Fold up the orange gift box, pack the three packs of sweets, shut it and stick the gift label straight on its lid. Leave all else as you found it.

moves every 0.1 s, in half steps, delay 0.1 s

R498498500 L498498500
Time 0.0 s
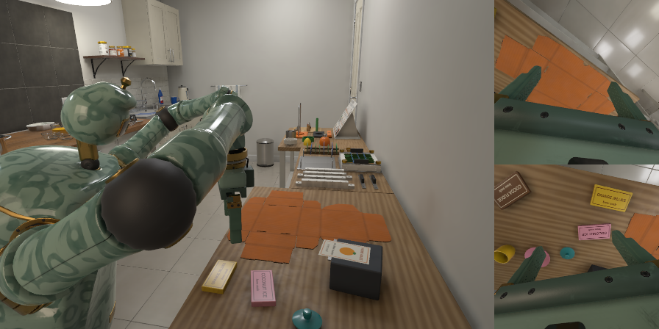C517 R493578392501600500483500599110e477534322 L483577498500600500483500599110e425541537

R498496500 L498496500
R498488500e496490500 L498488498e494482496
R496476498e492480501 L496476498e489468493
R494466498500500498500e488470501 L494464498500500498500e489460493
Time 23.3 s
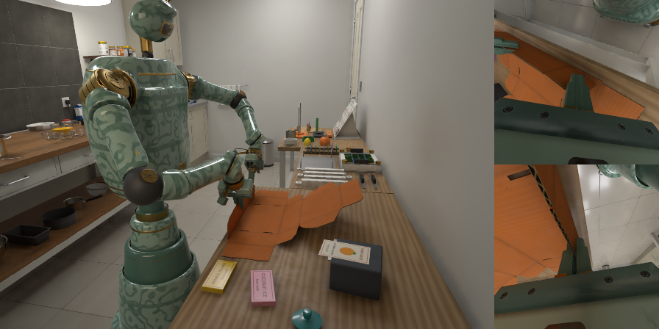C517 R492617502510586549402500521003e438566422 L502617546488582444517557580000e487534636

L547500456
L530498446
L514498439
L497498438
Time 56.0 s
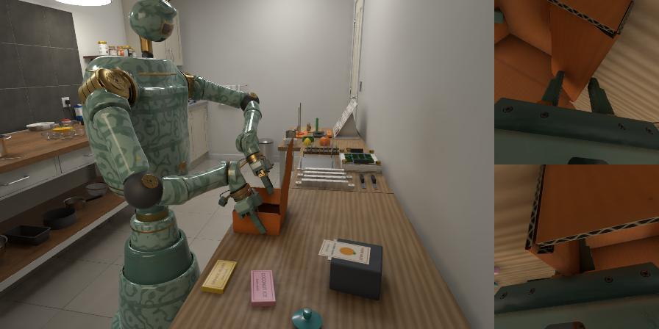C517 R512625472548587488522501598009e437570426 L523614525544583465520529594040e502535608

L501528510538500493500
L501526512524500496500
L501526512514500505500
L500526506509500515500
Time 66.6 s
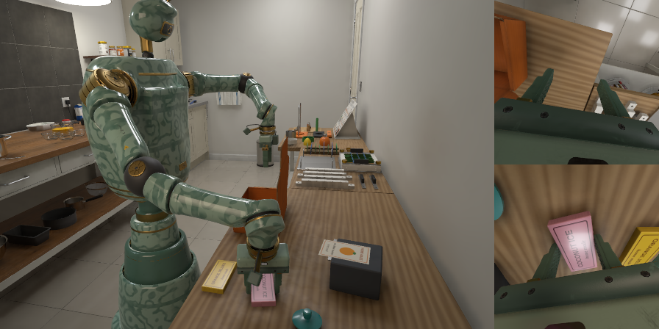C517 R508626404500597524400500498055e442558417 L520595565500600500521500598073e496514627

hold
hold
hold
R500490500 L504498522
R500472500 L514498557
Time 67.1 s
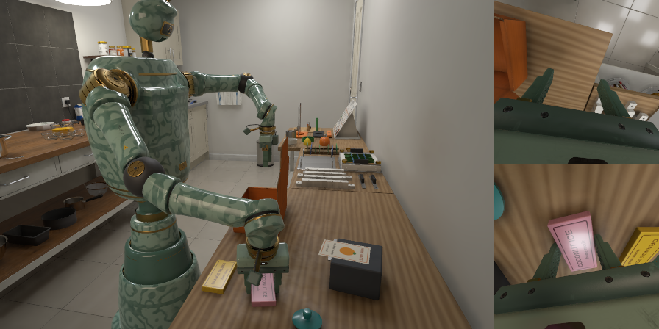C517 R508626404500597524400500498055e442558417 L520595565500600500521500598073e496514627

R500444502 L515500563
R498420502 L507500536
R498410504498502500500
R497412510498506502500
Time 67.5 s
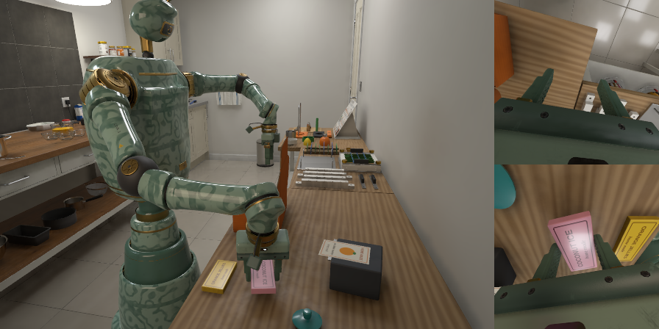C517 R508615404500597524400500498055e439556413 L522595575500600500521500598073e491514634

R492422531494514502500
R486438557488526503500
R478458586482538505500
R472474606478550508500
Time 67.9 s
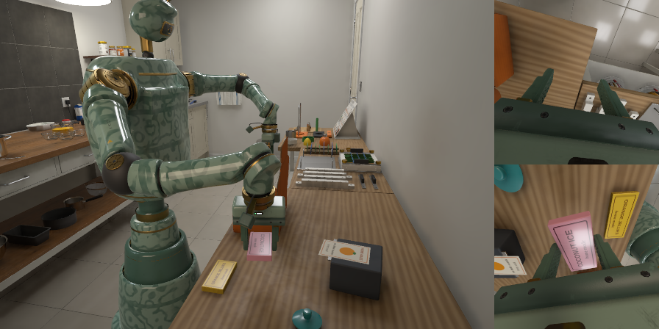C517 R506599410501598518400500509055e434553407 L522595574500600500521500598073e492514634

R469486621480556507500e504502502
R467492629484560507500e521502511
R468494633490562507500e533500518
R468494633496562504500e542498523
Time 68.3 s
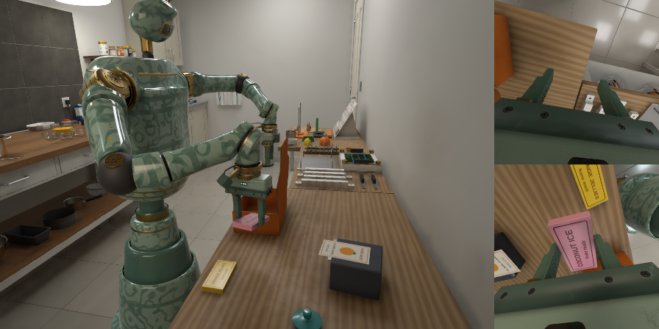C517 R500596435501600502412500548055e433553407 L522595574500600500521500598073e492514634

R476498634500562502500e551502534
R490500635502564502500e564504547
R506498636502564500500e573504563
R522498635502562498500e576504577
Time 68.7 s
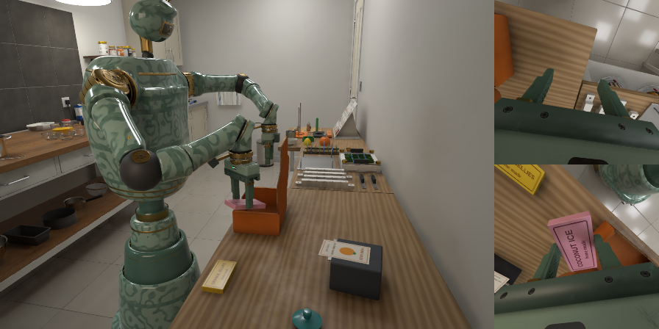C517 R496595463500600500443501582055e444553414 L522595574500600500521500598073e492514634

R530500634503562492500e570506585
R532504634505564484500e559512592
R534508632502564476500e549516599
R536508632502562470500e542516609
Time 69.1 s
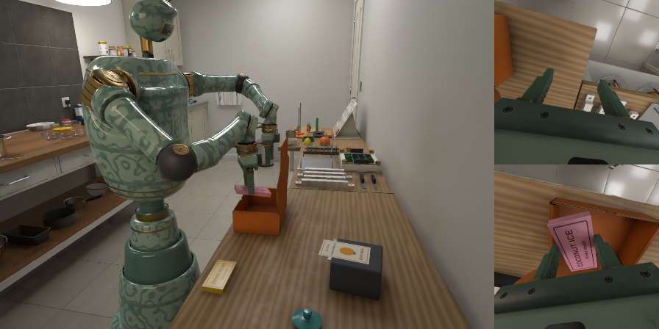C517 R502596491507600499487502599055e459554432 L522595574500600500521500598073e492514634

R528506602502548472500
R512502551503524484500
hold
hold
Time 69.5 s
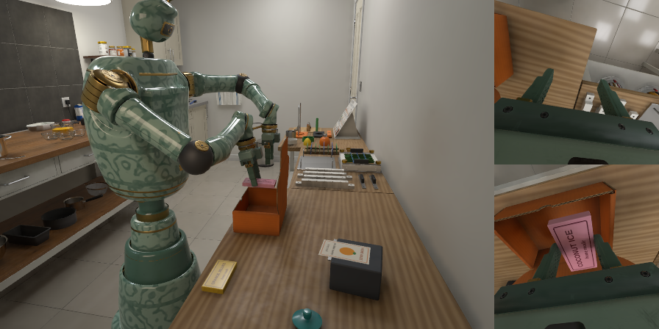C517 R507598511523597495520501598055e465556449 L522595575500600500521500598073e492514634

hold
R516520499500498500500
R530544498
R528558496
